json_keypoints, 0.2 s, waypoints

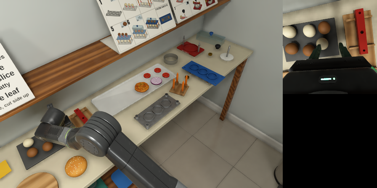R 671 441 72, 41 12 -90, 29 -96 0, 61. Base. Camera -69 207 935, 69 -19 -70, -32 -95 -5
{"arm": {"points": [622.0, 426.4, 180.5, 659.5, 479.5, 71.9, 682.8, 402.3, 72.1]}, "base": [0.0, 0.0, 0.000]}

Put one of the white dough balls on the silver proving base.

{"arm": {"points": [620.0, 432.3, 180.3, 652.5, 488.4, 71.6, 682.6, 413.5, 71.9]}}
